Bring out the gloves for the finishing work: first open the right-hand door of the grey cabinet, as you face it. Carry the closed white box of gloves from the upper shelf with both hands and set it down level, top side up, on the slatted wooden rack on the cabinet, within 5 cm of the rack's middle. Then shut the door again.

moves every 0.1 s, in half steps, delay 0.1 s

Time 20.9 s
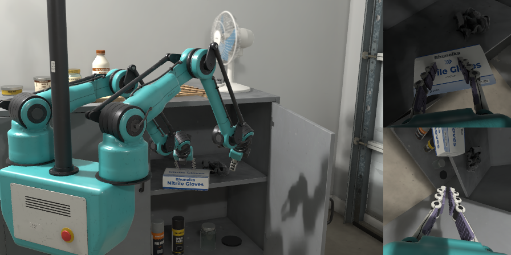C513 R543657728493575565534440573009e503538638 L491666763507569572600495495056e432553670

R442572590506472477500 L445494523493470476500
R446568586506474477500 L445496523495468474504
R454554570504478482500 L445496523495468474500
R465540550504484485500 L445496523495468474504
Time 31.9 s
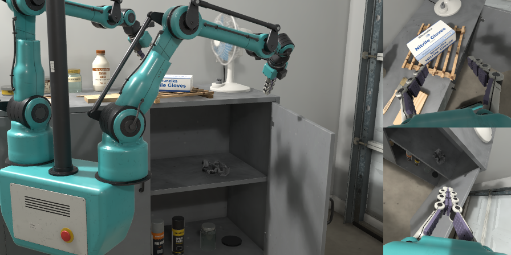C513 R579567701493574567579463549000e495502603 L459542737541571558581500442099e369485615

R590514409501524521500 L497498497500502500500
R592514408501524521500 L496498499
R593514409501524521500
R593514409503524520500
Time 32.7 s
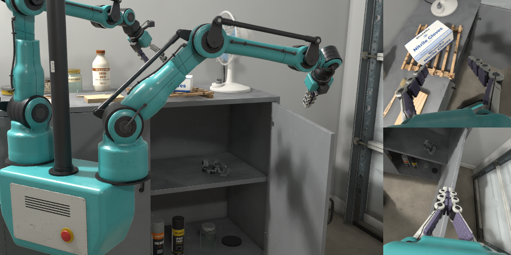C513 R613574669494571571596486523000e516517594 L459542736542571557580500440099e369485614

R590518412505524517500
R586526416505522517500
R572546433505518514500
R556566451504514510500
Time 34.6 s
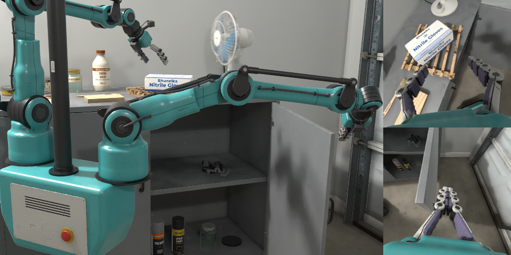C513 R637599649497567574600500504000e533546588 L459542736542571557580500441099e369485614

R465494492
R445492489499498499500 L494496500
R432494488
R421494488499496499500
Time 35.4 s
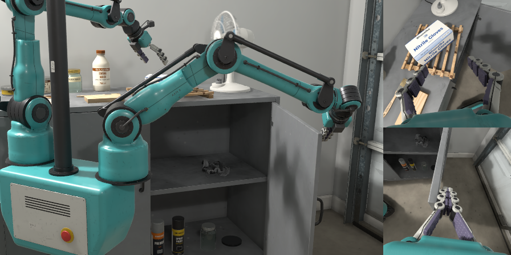C513 R615599646495567574600500506000e517517586 L459542736542571557580500441099e369485614

R367496495497492500500
R366498500496492501500
R366498505
R364498512499494501500
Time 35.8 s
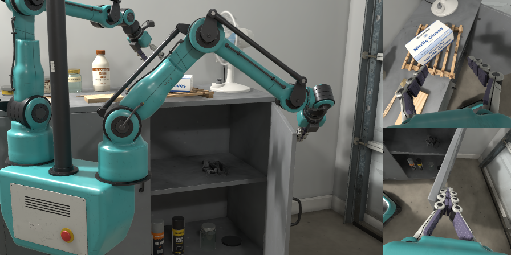C513 R591599645493569572600499510000e504504585 L459542736542571557580500441099e369485614

R364496518499492501500
R365496522
R368498525497494500500
R369498532497494500500
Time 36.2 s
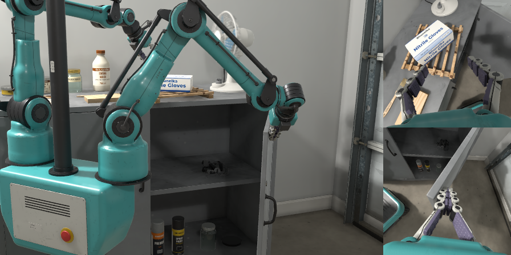C513 R568599649491569572599500513000e491495586 L459542736542571557580500441099e369485614

R371498536497494500500
R372498543499494501500
R373498548
R376496553499496501500
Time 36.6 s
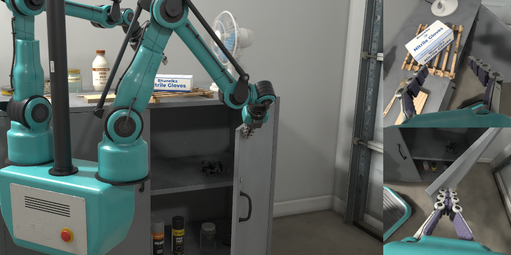C513 R545600655489570570599500516000e478490587 L459542736542571557580500441099e369485615

R379496556500496500500
R382496562500496500500
R383498566500496500500
R386498572
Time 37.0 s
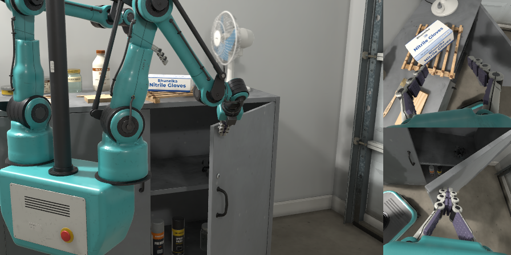C513 R524600666488571569598500518000e467487587 L459542736542571557580500441099e369485615

R389496575 L499498499
R393496579500498500500
R397496583
R400498589501498501500
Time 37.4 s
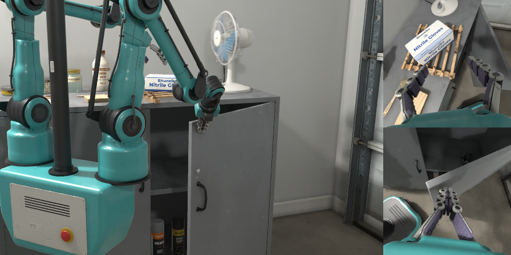C513 R505600680487572569598500519000e460486588 L459542736542571557580500441099e369485615

R404498593
R408496598
R414496601
R419496601
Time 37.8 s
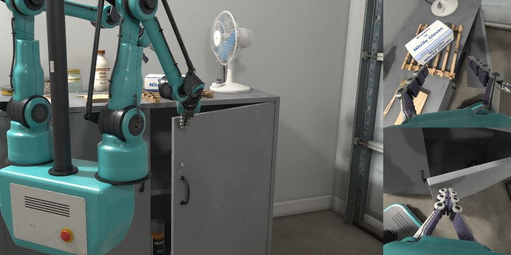C513 R488600696487572569598500519000e459487593 L459542737542571557580500441099e369485615

R428498598
R438498588
R448496578
R458496572
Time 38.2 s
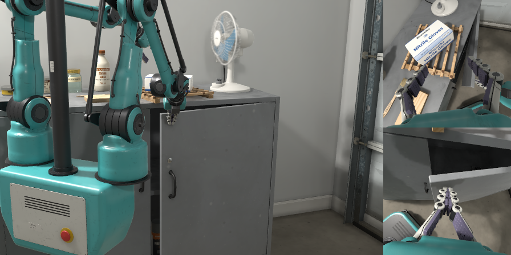C513 R476600713486571569598500519000e458488601 L459542737542571557580500441099e369485615

R462496567
R467498563
R468498559
R474496551
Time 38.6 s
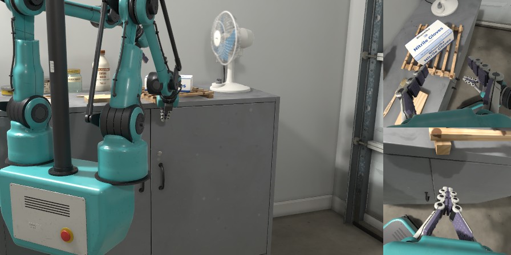C513 R469601725486571569598500519000e457491608 L459542737542571557580500441099e369485614

R478496544
R483496534
R487496527
R491496517503500500500
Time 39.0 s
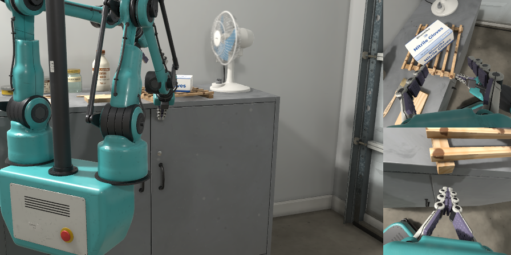C513 R465600733486571569598500519000e457492612 L459542737542571557580500441099e369485614

hold
hold
hold
hold
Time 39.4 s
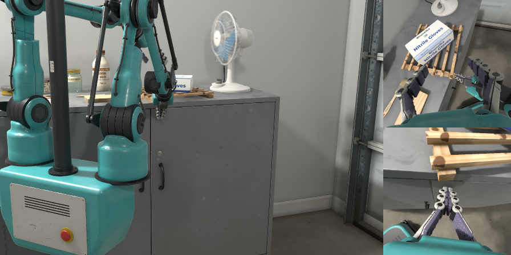C513 R465600734486570570598500519000e457493613 L459542737542571557580500441099e369485614

hold
R500498497
hold
hold
R501496499
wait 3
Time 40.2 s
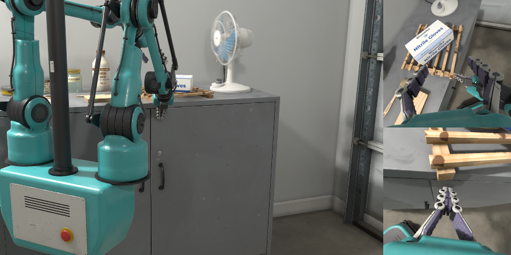C513 R465601734486570570598500519000e457493613 L459542737542571557580500441099e369485614

R502484482500500500517
R506470466500500500540
R512452444500500500540
R515440429500500500540
R515434424500500500540
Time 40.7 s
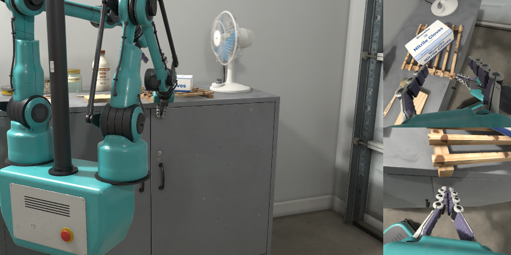C513 R466595728486571569598500519024e456489603 L459542737542571557580500440099e369485614

R515436424500500500540
R512446438500500500539
R512458452
R506474472
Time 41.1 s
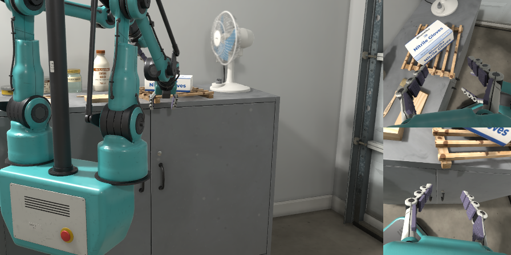C513 R469585715486571569598500519090e452485587 L459542736542571557580500440099e369485615

hold
hold
hold
hold
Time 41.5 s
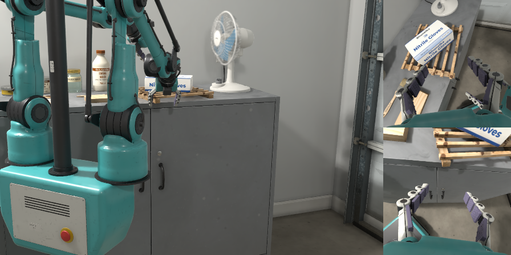C513 R470583713486571569598500519090e452485585 L459542737542571557580500441099e369485615

hold
hold
hold
hold
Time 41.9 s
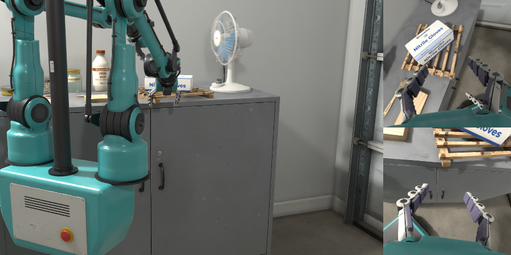C513 R470583713486571569598500519090e452485585 L459542737542571557580500441099e369485615

hold
hold
hold
hold
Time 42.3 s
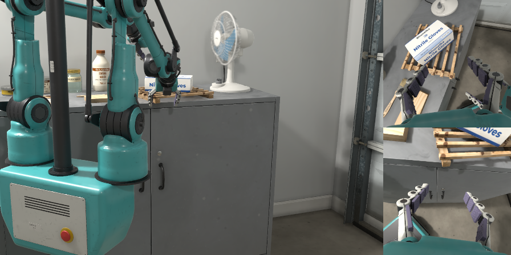C513 R470583713486571569598500519090e452485585 L459542737542571557580500441099e369485615

done
